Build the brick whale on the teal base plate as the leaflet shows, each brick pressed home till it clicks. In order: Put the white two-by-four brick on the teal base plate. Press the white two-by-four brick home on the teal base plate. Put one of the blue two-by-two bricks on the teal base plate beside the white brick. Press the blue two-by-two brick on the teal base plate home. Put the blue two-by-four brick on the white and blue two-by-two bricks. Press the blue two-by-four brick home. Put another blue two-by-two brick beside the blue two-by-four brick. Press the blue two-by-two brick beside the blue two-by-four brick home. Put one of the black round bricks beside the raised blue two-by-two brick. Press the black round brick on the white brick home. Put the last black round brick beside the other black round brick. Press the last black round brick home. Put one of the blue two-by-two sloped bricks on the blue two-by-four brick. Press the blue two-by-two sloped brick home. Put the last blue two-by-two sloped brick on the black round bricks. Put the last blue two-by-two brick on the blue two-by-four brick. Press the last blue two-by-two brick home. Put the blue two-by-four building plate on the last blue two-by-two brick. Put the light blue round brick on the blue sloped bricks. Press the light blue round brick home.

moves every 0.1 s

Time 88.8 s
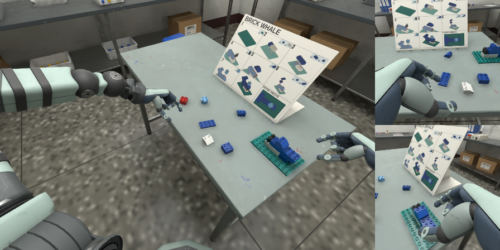C549 R591593313436571530543500590028t512511604i513567606m505537562r492534555e629560208 L492599351557572460442500419028t513489604i513432605m505463562r492466555e407540299

R499500501500501500500 L500498499
R494503511499506500500t500496501i500504500 L499490499500499500500
R487507522499513499500t500495501i500505500 L497483499500496500500
R479511535498520499500t500496500 L491485497500489500500
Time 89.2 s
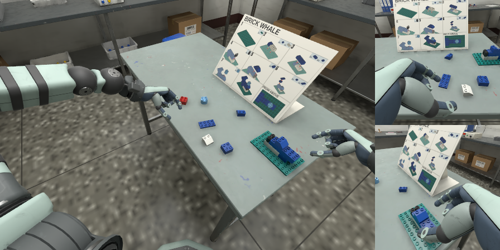C549 R590594317438571533548501588031t512509605i513569606m505537562r492534555e627553214 L492596352557572460443500418028t513489604i513432605m505463562r492466555e405538297

R474514544497524499500 L484493495500483499500
R472515547497525499500e464451587 L481497495500480499500
R472515547498526498500e451465590 L481499495499480499500
R472515547498526498500 L485499495499483500500e478528485
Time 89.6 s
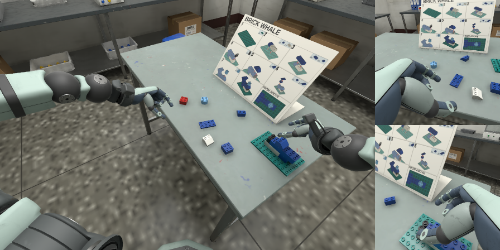C549 R579601338457575551578502563035t512506604i513572606m505537562r492534555e614533246 L485593350567571478468500405028t513489604i513432605m505463562r492466555e397541287

R472515548498526499500 L489499496500487500500e479539492
R472514549498527499500 L492499498500492500500e488528497
R473514548498527498500e423521564
R476515543499524498500e429532552
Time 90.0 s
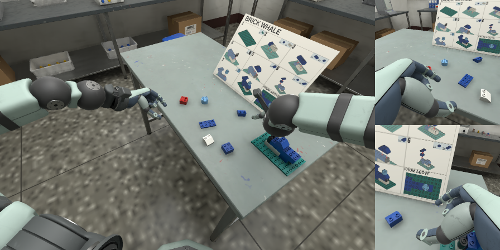C549 R569607359480577560595501530035t512506604i513572606m505537562r492534555e583534277 L482593350570570486481500402028t513489604i513432605m505463562r492466555e392553285

R481516535499521499500 L501498498
R485515530499518499500
R488516524499515499500
R493520516499511500500
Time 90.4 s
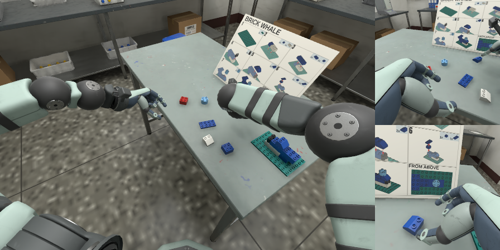C549 R562614371496579562600500506035t512506604i513572606m505537562r492534555e558549290 L482593350569571486481500402028t513489604i513432605m505463562r492466555e391553284

R498520508500507500500
R501511503
hold
hold
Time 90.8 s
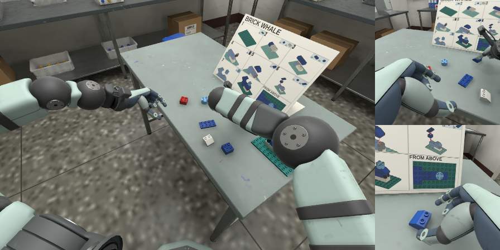C549 R561620375502579561600500497035t512506604i513572606m505537562r492534555e552556292 L482593349569571486481500402028t513489604i513432605m505463562r492466555e391553284

hold
hold
hold
R502499498 L502500499
hold
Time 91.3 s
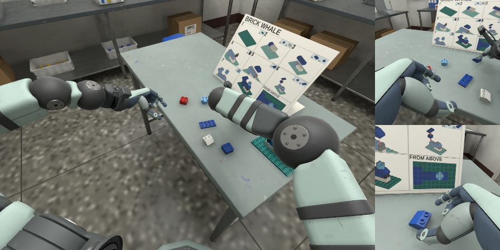C549 R561620375502579561600500498035t512506604i513572606m505537562r492534555e552556292 L482593350569571486481500402028t513489604i513432605m505463562r492466555e392552285

R502499498 L501499498
hold
hold
R501505503t501502500i500501500
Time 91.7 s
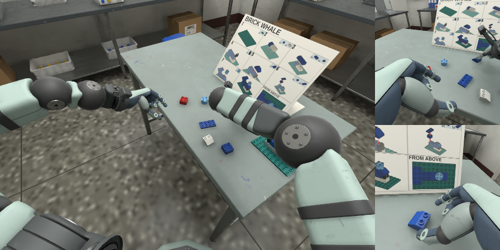C549 R561620375501579562600500498035t512506604i513572606m505537562r492534555e553556292 L482593350569571486481500402028t513489604i513432605m505463562r492466555e392552285

R502512507t501505500i500497500
R502514508t500509500i500494500
R501511507500499500500t500511500i500490500
R501507504t500511500i500489500
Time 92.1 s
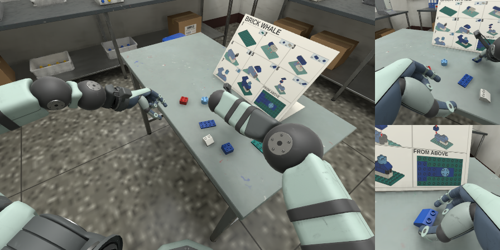C549 R562625378501579561600500498024t513514604i513566606m505537562r492534555e550563292 L482593349569571486481500402028t513489604i513432605m505463562r492466555e392552284

R501504501t500501500i500498500
R501502500t500505499i500494499m500500499r500500499
Rt500501500m500501500r499500500
Rt500504499i500492498m500500498r500500498
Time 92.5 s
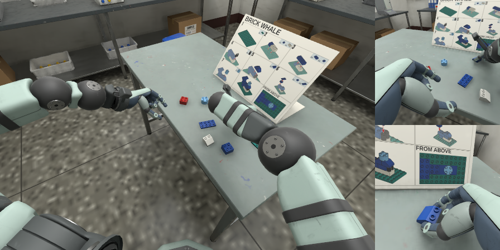C549 R562627379501579561600500498017t513519604i513560605m505537562r492534555e549565293 L482593349569571486481500402028t513489604i513432605m505463562r492466555e392552285

Ri501493499m500500497r500500497
Rt500505499
Rm500500497r500500498
R501497498i500495499m500500497r500500498
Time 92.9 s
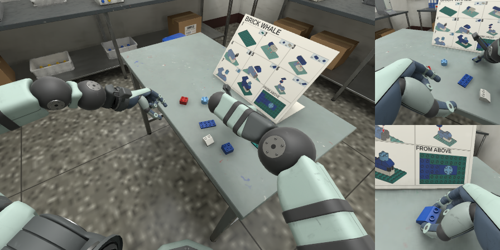C549 R562627379501579561600500498017t513518604i513559605m505537558r492534552e549565293 L482593350569571486481500402028t513489604i513432605m505463562r492466555e392552285

R501487497500499500500r500501498
R503478494500497500500
R508477486500494500500
R512481477500491500500e545464491
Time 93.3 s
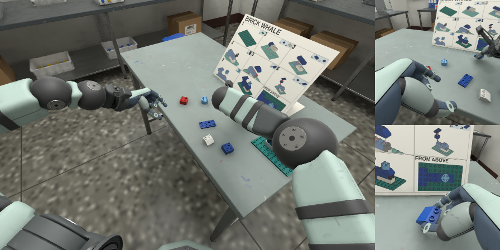C549 R563620377499579561600500503017t512518604i512559605m505537556r492535550e555556291 L483593349569571486481500402028t513489604i513432605m505463562r492466555e392552284

R513483472500489501500
R516482466500486501500
R519481459500483500500
R522480453500482500500
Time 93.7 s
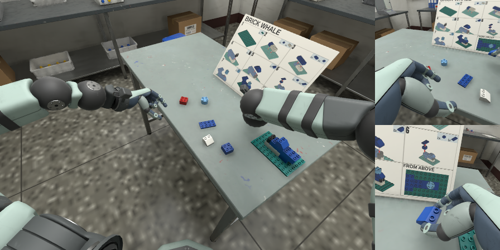C549 R569613364486579560597500522017t512518604i512559605m505537556r492535550e578540283 L482593349569571486481500402028t513489604i513432605m505463562r492466555e391552284

R522481451500481500500
R522482452499481501500
R521483454499481501500
R515494466500485500500
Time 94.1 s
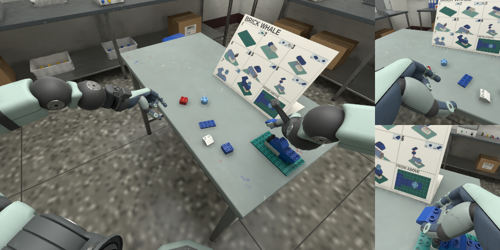C549 R578605344470579554588501547017t512518604i512559605m505537556r492535550e602531261 L482593350569571486481500402028t513489604i513432605m505463562r492466555e391553285

R508508482500490500500
R503512495499495500500
R500506500
hold
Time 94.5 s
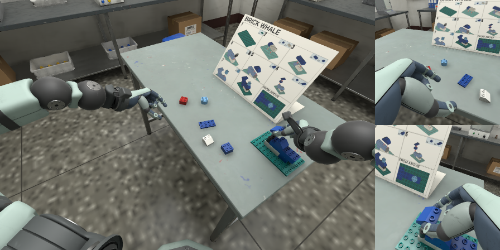C549 R580608340465579551583501556017t512518604i512559605m505537556r492535550e609534256 L482593350569571486481500402028t513489604i513432605m505463562r492466555e391552285

R500500498
hold
R502503499
R502506499
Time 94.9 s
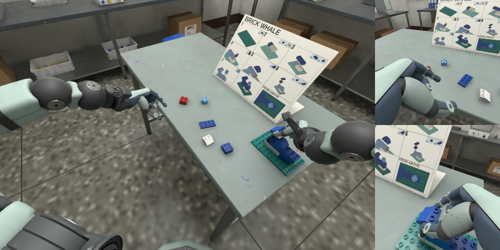C549 R580608340465579551583501556017t512518604i512559605m505537556r492535550e609534256 L482593350569571486481500402028t513489604i513432605m505463562r492466555e391553285

R502511499
R501515498
R501513497
R501507496
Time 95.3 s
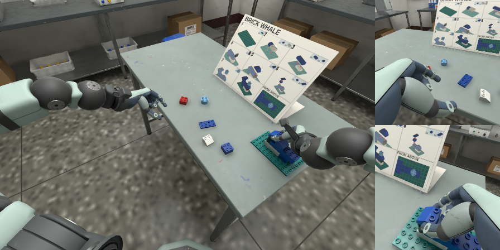C549 R580614339465579551583501556017t512518604i512559605m505537556r492535550e610537257 L482593350569571486481500402028t513489604i513432605m505463562r492466555e391552285

R501503497
R501503498
R501504499
R501505499
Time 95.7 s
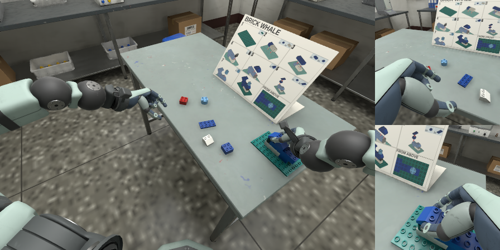C549 R580615339465579551583501556017t513518604i512558605m505537556r492535550e610538258 L482593350569571486481500402028t513489604i513432605m505463562r492466555e391553285

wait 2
R501501499t499505499i500497499r500500499
R501500498t499502500i500499500
R501499498t500499500i500500501r500500501
R501498499i500501500r500500501
R501493499t500499500
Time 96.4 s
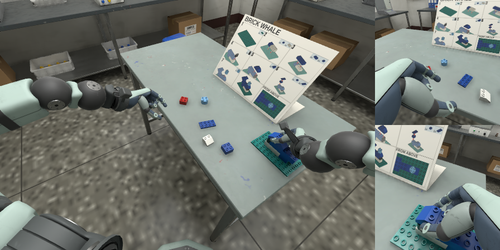C549 R581616339465579551583501556019t513517604i512559606m505537556r492535550e610538257 L482593350569571486481500402028t513489604i513432605m505463562r492466555e391552285

R500488498t500499500i500501500
R498486496t500498500i500502500
R495488495t500495500i500506500m500500501r500500501
R491493491i500506500m500500503r500499503e497497500
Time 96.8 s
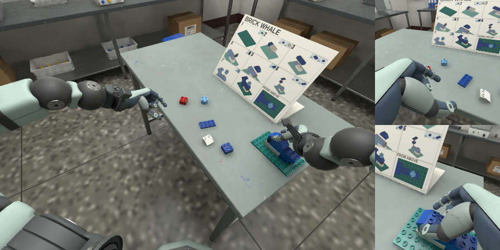C549 R580611338465579551583501556021t513515604i512561605m505537556r492535550e610535256 L482593350569571486481500402028t513489604i513432605m505463562r492466555e391553285

R488498488i500505500m500500505r500499504
R490501489
R494502493m500500503r500500502
R497506496
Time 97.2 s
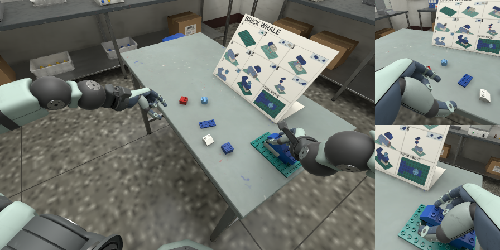C549 R576610334465579551583500556028t513511604i513568605m505537561r492534554e608534256 L482593350569571486481500402028t513489604i513432605m505463562r492466555e391552285

R499511497r500500501
R498512499
R497513499t499500500
R497512498i499496500
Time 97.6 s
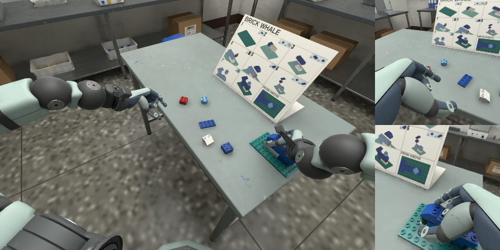C549 R576612335466578553583499555030t513511604i514571605m505537562r492534555e608535259 L482593350569571486481500402028t513489604i513432605m505463562r492466555e391552286

Ri498495500
Ri498494500
Ri498493501
Ri497492501
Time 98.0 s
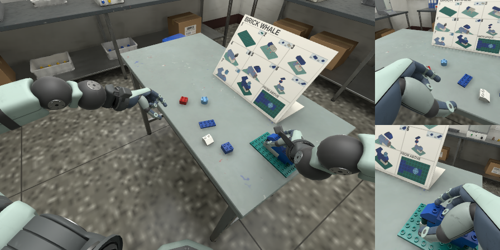C549 R576613335467578553584498555030t512511604i514571605m505537562r492534555e608535259 L482593350569571486481500402028t513489604i513432605m505463562r492466555e392552286

R496512498
R495513497i497492500
Ri497493500
R497514498i497492500
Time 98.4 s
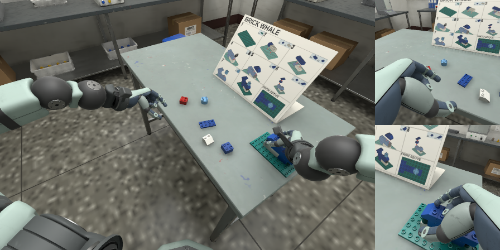C549 R575613335467578554584497555029t512511604i514570605m505537562r492534555e607535260 L482593350569571486481500402028t513489604i513432605m505463562r492466555e392552286

Ri497491500
hold
R498512498i497490499 L503501501t500502500i500498500
R500502499 L513504500500506500500t500505500i500495500e507495510
R504490498i497489499 L526508499500513500500e516487520
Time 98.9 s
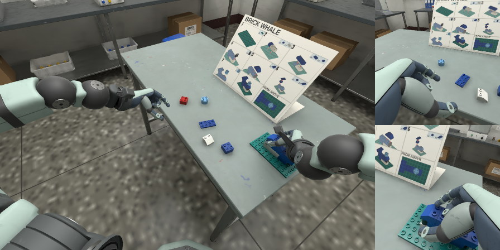C549 R576612335467579552583499555027t512511604i512566605m505537562r492534555e607534259 L486594350569571482475500403032t513491604i513429605m505463562r492466555e393551287

R512479491498495503500 L540513498500520500500
R522471482501489503500i499499500 L550516496501524500500
R532473472503485504500i500505500 L554516494501526500500
R538479466504483504500i500507500 L552516495500525500500
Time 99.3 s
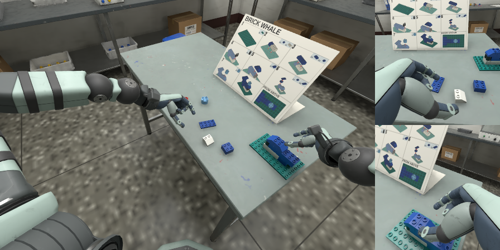C549 R585602326455576547574502568026t512511604i512563605m505537562r492534555e620538237 L506601348558571460443500418035t513493604i513427605m505463562r492466555e409542302

R540481464504481503500i501505500 L551517497500525500500
R540481463504480503500 L552519497500525499500
R535484467504482503500 L551521497500525499500
R527488474503486502500 L548525496500525500500
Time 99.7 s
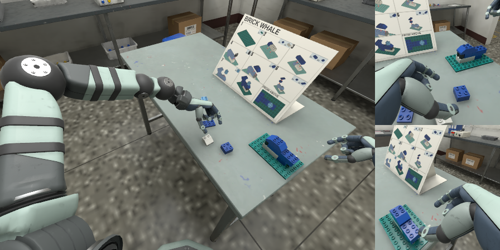C549 R600595312441571538554500584028t512511604i513567605m505537562r492534555e628564207 L527610346539571441417499444035t513493604i513427605m505463562r492466555e432545319

R516492484501492501500 L535527494500520500500
L518527493500512499500
R499498498500499500500 L504518495
R497499499 L498508497501501499500
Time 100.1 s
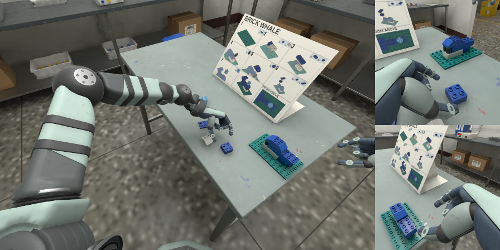C549 R602593309438571535549500587028t512511604i513567605m505537562r492534555e628570203 L535619344530570436409500458035t513493604i513427605m505463562r492466555e446553324

hold
hold
hold
hold
hold
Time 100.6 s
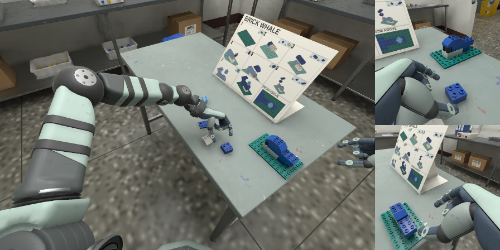C549 R603593309438570535549500587028t512511604i513567605m505537562r492534555e628570203 L535619344530571436409500458035t513493604i513427605m505463562r492466555e447554324

R497499499 L497499500
hold
hold
R498499500
hold
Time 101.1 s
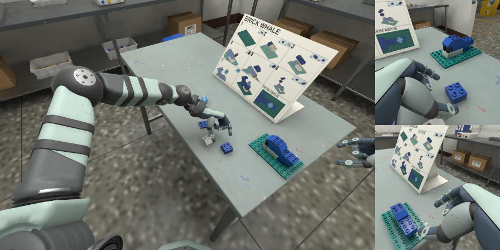C549 R602593309438570535549500587028t512511604i513567605m505537562r492534555e628570203 L534619344530571436409500458035t513493604i513427605m505463562r492466555e446554324

L500500499t500497500i500502500
L505506496t500494500i500505500
L510512492t500491500i500508500
L509514490500499500500t500489500i500510500
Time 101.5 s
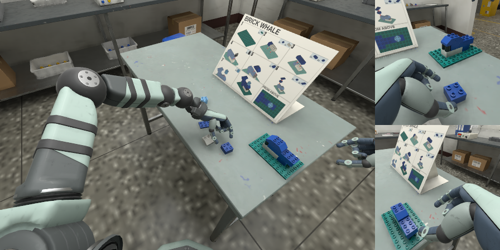C549 R602593309438570535549500587028t512511604i513567605m505537562r492534555e628570203 L536621343530571436409500458030t513490604i513431605m505463562r492466555e448555325

L506512490t500490500i500511500
L503509492t500498500i500504500m500500499
L501505495500500500500t500502500m501500500
L500503497t500498499i500504499
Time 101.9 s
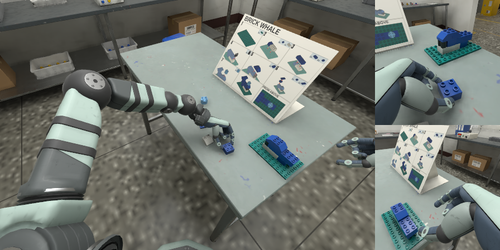C549 R602593309438570535549500587028t512511604i513567605m505537562r492534555e628570203 L539626340530571436410500457018t513482605i513439606m505463562r492466555e450557325

Lt500495499i500507499m500500498r500500498
hold
Lt500495499i501505499m499500497r500500498
Li501505499m500500497r500500498
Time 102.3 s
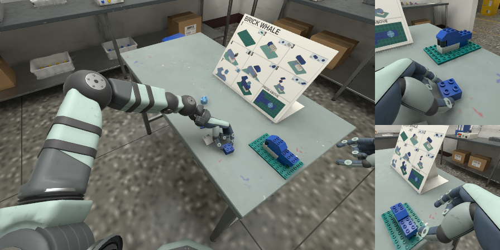C549 R602593309438570535549500587028t512511604i513567605m505537562r492534555e628570203 L539626339530571436410500457017t513482604i513441605m505463559r492466553e450557325

Lr500500498
L499497499m500500497r500500498
L499486499
L501474498
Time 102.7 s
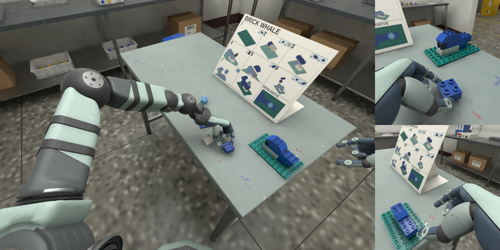C549 R602593309438570535549500587028t512511604i513567605m505537562r492534555e628570203 L539623339530571436410500457017t513482604i513441605m505463556r492466551e449555325

L513469494500498500500r500499499
L528472490500497500500
L541477485500496500500
R500500499 L548482483500495500500
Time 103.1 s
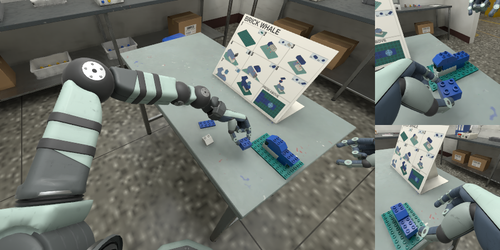C549 R602593310438570535549500587028t512511604i513567605m505537562r492534555e628570203 L552612335533571437412500453017t513482604i513441605m505463556r492465550e454549323

L551485482500495500500
L551485481501495500500
L550485481501495500500
L550486482500495500500
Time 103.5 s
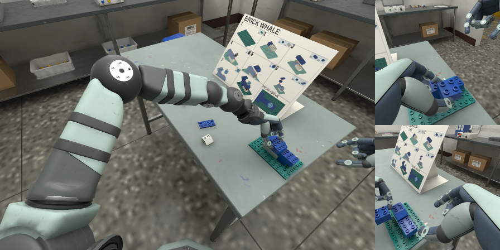C549 R602593309438570535549500587028t512511604i513567605m505537562r492534555e628570203 L574606327537571440415500447017t513482604i513441605m505463556r492465550e469546321

L545493484500496500500
L538501486500496500500
L522512491
L506518496500498500500
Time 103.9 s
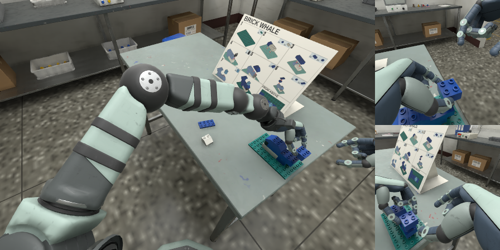C549 R602594310438570535549500587028t512511604i513567605m505537562r492534555e627570203 L588608323539571442417499444017t513482604i513441605m505463556r492465550e482549318

L498514500
hold
hold
hold
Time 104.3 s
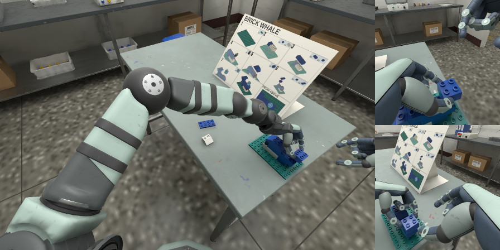C549 R602593309438571535549500587028t512511604i513567605m505537562r492534555e628570203 L588611323540571442418499443017t513482604i513441605m505463556r492465550e483551318

hold
L499504496500499499500
L500509493499499498500
L499509494
